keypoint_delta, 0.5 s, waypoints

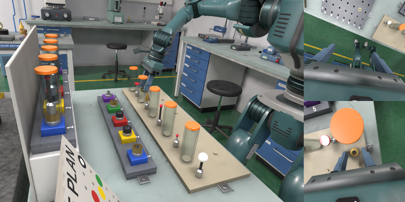R -6 330 853, -28 95 -11, -37 0 93, 42. L 337 54 262, 0 100 0, -51 0 86, 110. Base. Camera 1213, 4 42 91, 100 -8 0

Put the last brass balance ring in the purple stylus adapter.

R500504500491500522509500478 L500500500
